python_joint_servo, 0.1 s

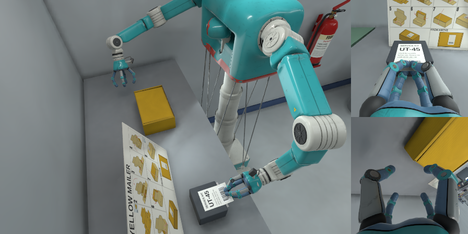R joints 54 34 -49 60 88 -72 -61, 564 -182 146, 2 48 -88, 11 87 48, 79, tips 0 -46 123, 46 0 123, 0 46 123, -46 0 123. L joints 32 77 -122 96 -73 -80 -59, 300 532 82, 96 -2 -27, 18 -71 68, 2, tips 0 8 124, 8 0 124, 0 -7 124, -8 0 124. Torso joints 678. Base. Camera 545 787 891, -16 -64 -75, -95 31 -6
right.servo_j([0.944, 0.601, -0.851, 1.042, 1.528, -1.252, -1.060])
right.gripper.move(0.079)
right.move_thumb(0.000, -0.046, 0.123)
right.move_index(0.046, 0.000, 0.123)
right.move_middle(0.000, 0.046, 0.123)
right.move_ring(-0.046, 0.000, 0.123)
left.servo_j([0.562, 1.352, -2.136, 1.676, -1.266, -1.393, -1.024])
left.gripper.move(0.002)
left.move_thumb(0.000, 0.008, 0.124)
left.move_index(0.008, 0.000, 0.124)
left.move_middle(0.000, -0.007, 0.124)
left.move_ring(-0.008, 0.000, 0.124)
torso.move(0.678)
base.move(0.000, 0.000, 0.000)

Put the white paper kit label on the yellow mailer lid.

right.servo_j([0.943, 0.603, -0.851, 1.045, 1.527, -1.252, -1.058])
right.gripper.move(0.080)
right.move_ring(-0.047, 0.000, 0.123)
left.gripper.move(0.000)
left.move_thumb(0.000, -0.005, 0.115)
left.move_index(-0.011, 0.000, 0.111)
left.move_middle(0.000, 0.015, 0.109)
left.move_ring(0.012, 0.000, 0.110)
